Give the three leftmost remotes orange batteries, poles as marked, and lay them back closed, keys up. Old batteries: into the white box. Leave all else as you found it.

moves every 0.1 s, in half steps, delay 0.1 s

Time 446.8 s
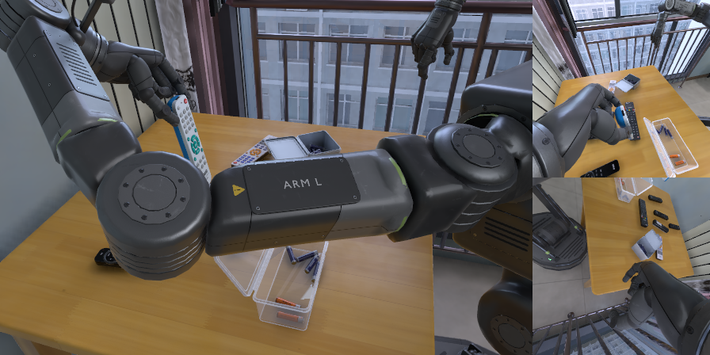C535 R596597493521597514421525444041t515508617i515585618m507544574r490540566l479539559e674557481 L463568389554584489480499402022t515479624i516430625m506455563r490457556l478458551e476561313

L502496494 B480510564
B481509560
B484507549
B490505534
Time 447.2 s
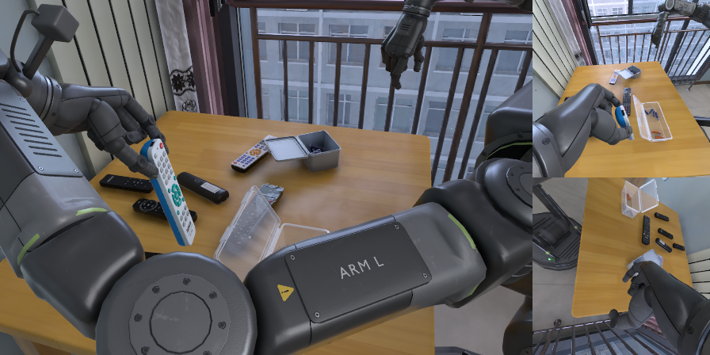C535 R577596481518597518431526432041t515508617i515585618m507544574r490540566l479539559e658557482 L462568357555584498496500400022t516479624i515430625m507455563r490457556l478458551e485561288

B496502515
hold
hold
hold
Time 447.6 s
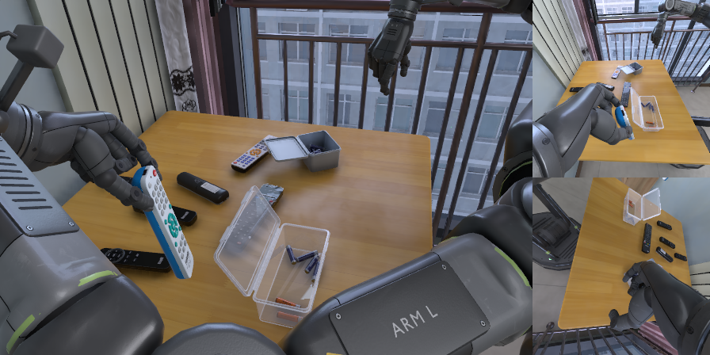C535 R571596476517597519435526428041t515508617i515585618m507544574r490540566l479539559e651557482 L464568346555584501503500400022t516479624i515430625m507455563r490457556l478458551e490561278

hold
hold
hold
hold
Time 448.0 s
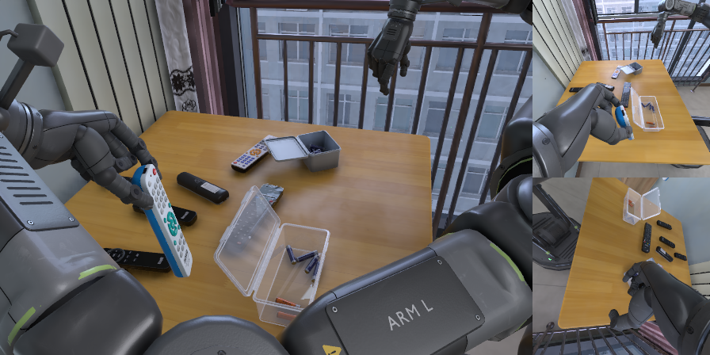C535 R570596476517597519435526428041t515508617i515585618m507544574r490540566l479539559e651557482 L463568346555584501502500400022t516479624i515430625m507455563r490457556l478458551e490561278

hold
L527490530500522515500
L553482558503546528500
L569478575506558537500
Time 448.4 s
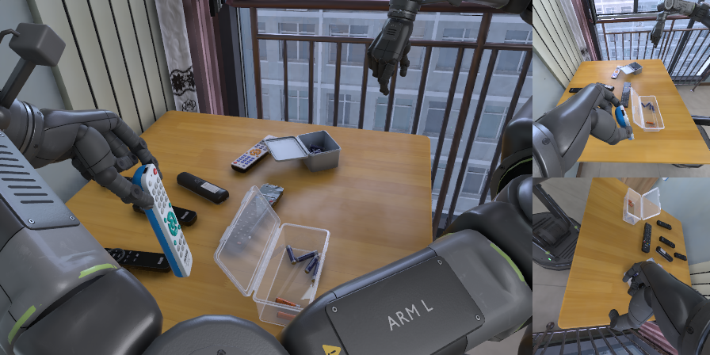C535 R570596476517597519435526428041t515508617i515585618m507544574r490540566l479539559e651557482 L465568347552585499498500400022t516479624i515430625m507455563r490457556l478458551e489561279

L567478572509558536500
L566480570514556533500e482476551
L566480568516556531500e486474550
L567482566521556531500e487478548
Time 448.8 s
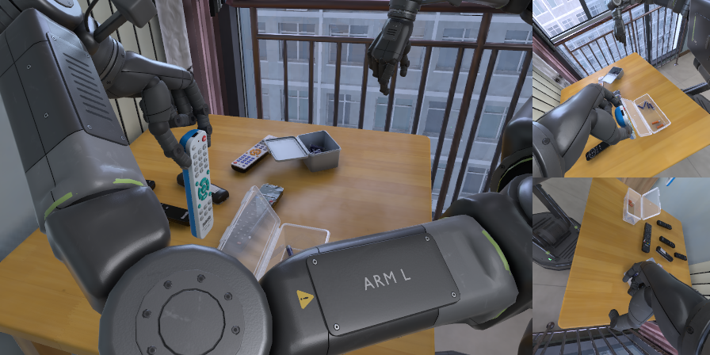C535 R571596477517597519435526428041t515508617i515585618m507544574r490540566l479539559e651557482 L477565362526596488458500409022t516479624i515430625m507455563r490457556l478458551e485557290

L565488566523558529500e489482549
L564492567526558526500
L563498565527556522500
L562506563530556519500
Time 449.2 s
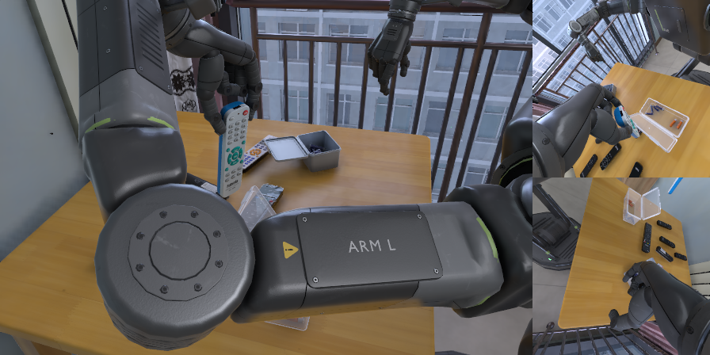C535 R571596477517597519435526428041t515508617i515585618m507544574r490540566l479539559e651557482 L489563376502600497425500434022t516479624i515430625m507455563r490457556l478458551e483552300

L560512560533556515500
L560520562534556513500
L558524561535556510500e491516547
L556532561536556506500e492524545
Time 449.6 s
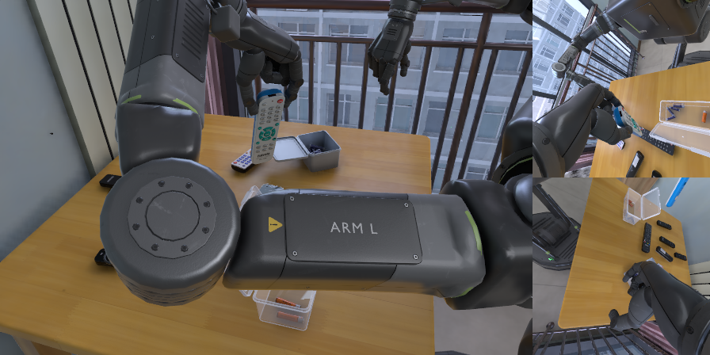C535 R571596477517597519435526428041t515508617i515585618m507544574r490540566l479539559e651557482 L501565391493598521405500468022t516479624i515430625m507455563r490457556l478458551e480554310

L554538560537556502500e492536545
L554544560537556500500e493544556
L553550562538558496500e496552561
L553556564536558491500e499558564
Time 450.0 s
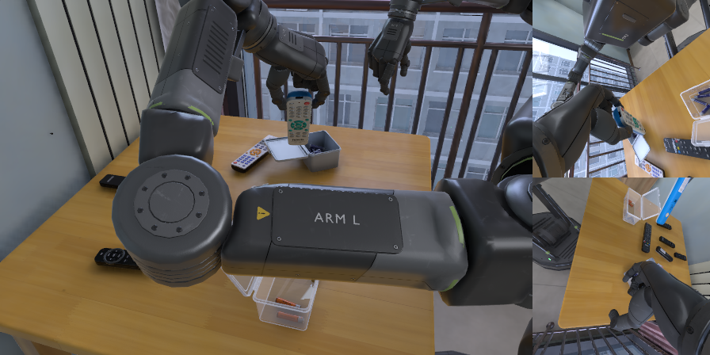C535 R571596477517597519435526428041t515508617i515585618m507544574r490540566l479539559e651557482 L512573405504589545400500508022t516479624i515430625m507455563r490457556l478458551e479561320

L550556566534556489500
L550558566533556484500
L550560568534556482500
L550560568532556480500e531566598
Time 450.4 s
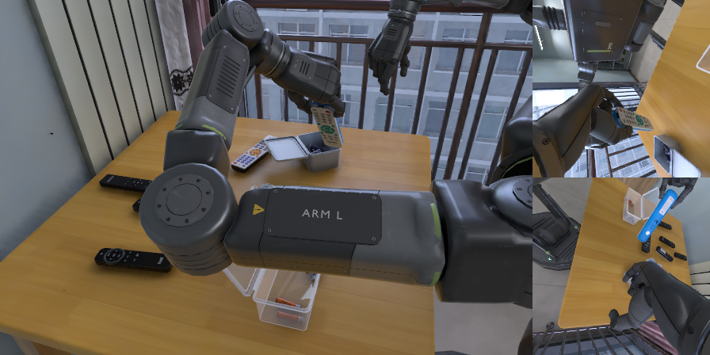C535 R571596477517597519435526428041t515508617i515585618m507544574r490540566l479539559e651557482 L525586421536572559414501552022t516479624i516430625m507455563r490457556l478458551e481577340

L547556563529552479500e539552598
L533536540516536486500
L513512514508514494500
hold
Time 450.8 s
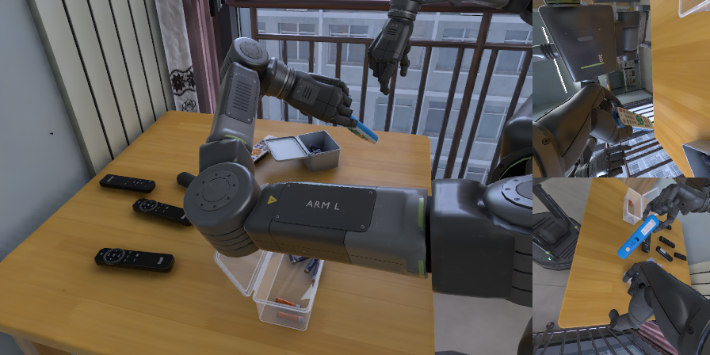C535 R571596477517597519435525428041t515508617i515585618m507544574r490540566l479539559e651557482 L534595432562558554434501575022t516479624i516430625m507455563r490457556l478458551e487585353

hold
hold
hold
hold
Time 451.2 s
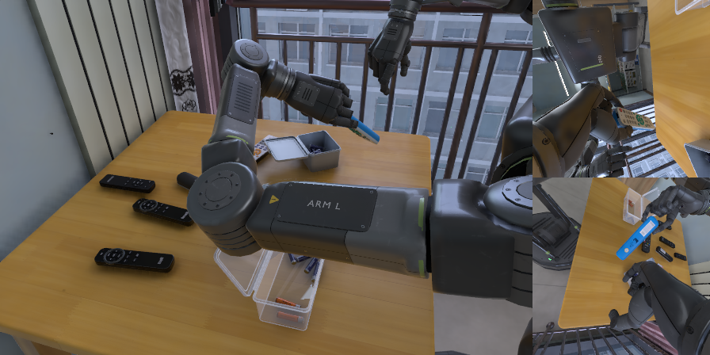C535 R571596477517597519435526428041t515508617i515585618m507544574r490540566l479539559e651557482 L534595432562557554434500575022t516479624i516430625m507455563r490457556l478458551e486585353

L499498498
L497498495
hold
hold
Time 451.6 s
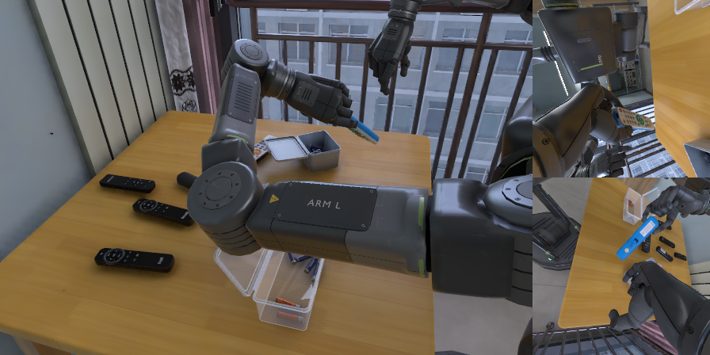C535 R571596477517597519435525428041t515508617i515585618m507544574r490540566l479539559e651557482 L534595432562557554434500575022t516479624i516430625m507455563r490457556l478458551e486585353

hold
hold
Le494476498
Le489456493
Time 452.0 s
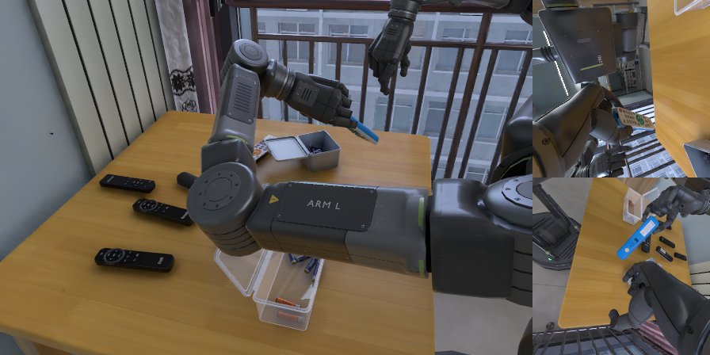C535 R571596477517597519435525428041t515508617i515585618m507544574r490540566l479539559e651557482 L534595432562557554434500575022t516479624i516430625m507455563r490457556l478458551e486583352

Le488444491
L501498498500500500500e491446493
Le495444496
Le499444498
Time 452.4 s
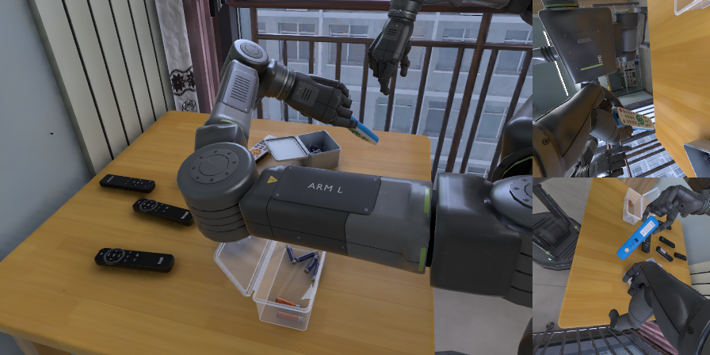C535 R571596477517597519435526428041t515508617i515585618m507544574r490540566l479539559e651557482 L534595432562557554434500575022t516479624i516430625m507455563r490457556l478458551e484575351

Le501444498
Le503448497
hold
hold
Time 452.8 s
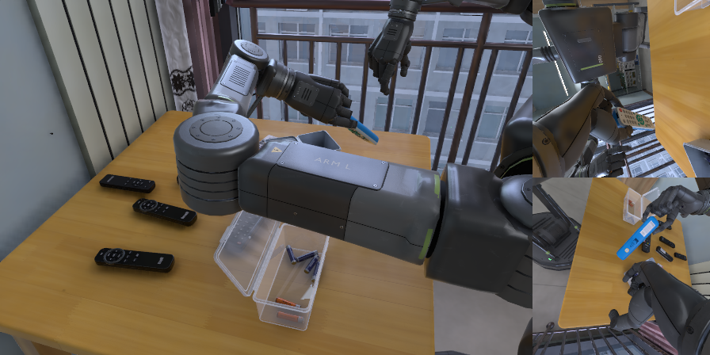C535 R571596477517597519435525428041t515508617i515585618m507544574r490540566l479539559e651557482 L534595432561557554434500575022t516479624i516430625m507455563r490457556l478458551e484562350

Lt500482496
hold
hold
L501526496
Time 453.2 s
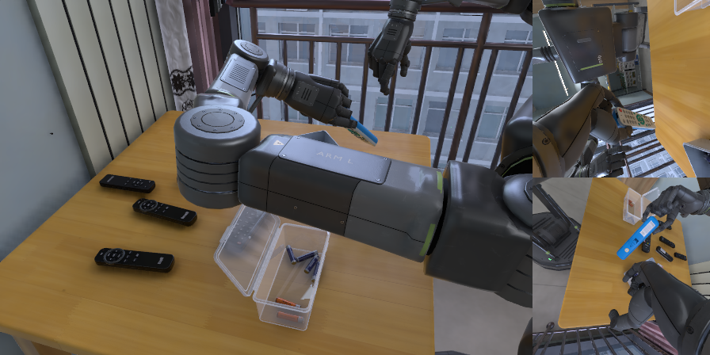C535 R571596477517597519435525428041t515508617i515585618m507544574r490540566l479539559e651557482 L534595432562557554434500575022t516479624i516430625m507455563r490457556l478458551e484562350

L499554496e498556501
L489564487495500505500e497568497
L477552477491500512500e496554491
L464540465485500519500e495536486
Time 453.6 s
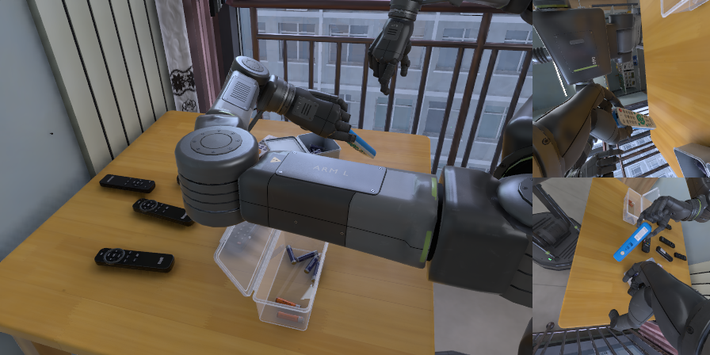C535 R571596477517597519435525428041t515508617i515585618m507544574r490540566l479539559e651557482 L532605430560560553434501575022t516479624i516430625m507455563r490457556l478458551e484573349

L457536459482500522500e496528484
L456540457482500522500e496524484
L457550459485500519500
L460558464491500510500
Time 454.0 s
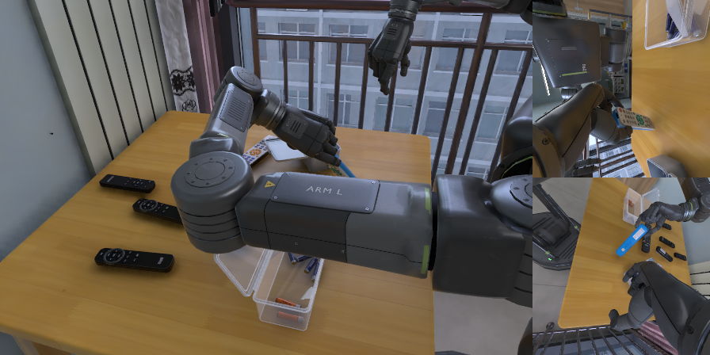C535 R571596477517597519435525428041t515508617i515585618m507544574r490540566l479539559e651557482 L525613423552572546434500575022t516479624i516430625m507455563r490457556l478458551e483577346

L465566468
L474568474
L481566480e501524488
L489554489
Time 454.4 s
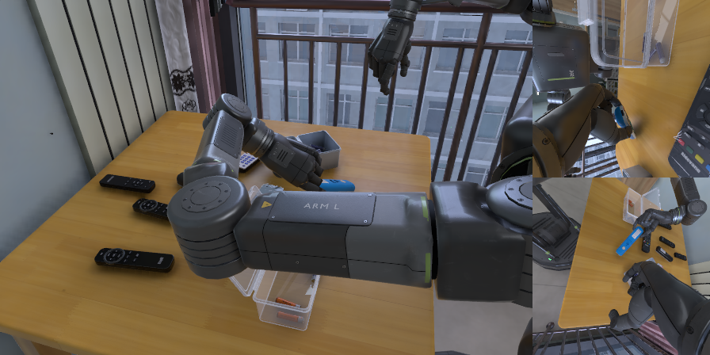C535 R571596477517597519435525428041t515508617i515585618m507544574r490540566l479539559e651557482 L517627417549576543434500575022t515479624i515430625m507455563r490457556l478458551e482583342

L494544492499500502500
L498536493
L497530495
L499518498
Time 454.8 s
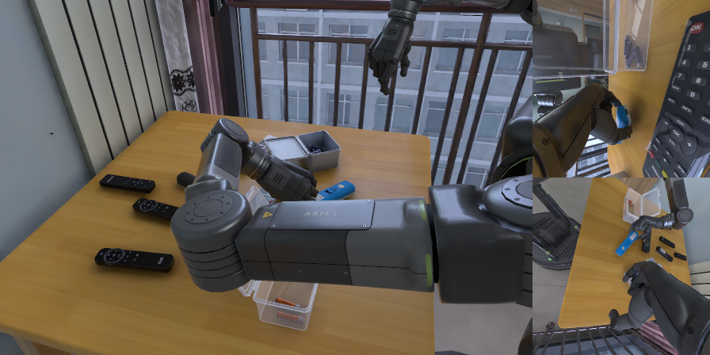C535 R571596477517597519435525428041t515508617i515585618m507544574r490540566l479539559e651557482 L515637415549577542434500575022t515479624i515430625m507455563r490457556l478458551e483587341

L501506498
hold
hold
hold
R472518465500502500500 Lt502477494i503521494l500500501
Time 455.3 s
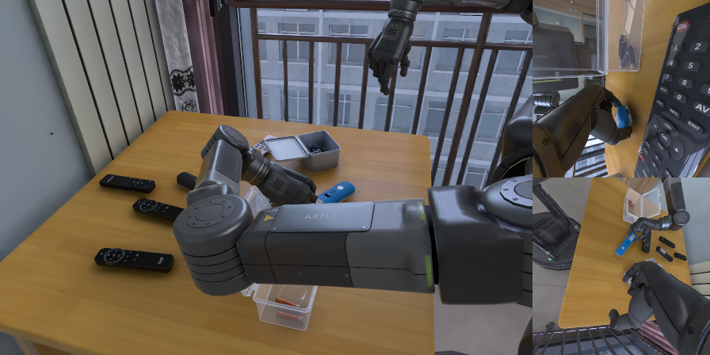C535 R571596477517597519435526428041t515508617i515585618m507544574r490540566l479539559e651557482 L515639415548577542434500575022t515479624i515430625m507455563r490457556l478458551e483588341

R446538431502504499500 Lt504465488i505533487m500500501r500500501
R431550413503506497500 Lt504459484i506539483
R430550414502506499500e426500507 Lt505458483i507539482
R432550415502506499500e420498503 L501502498m500500499r500500499
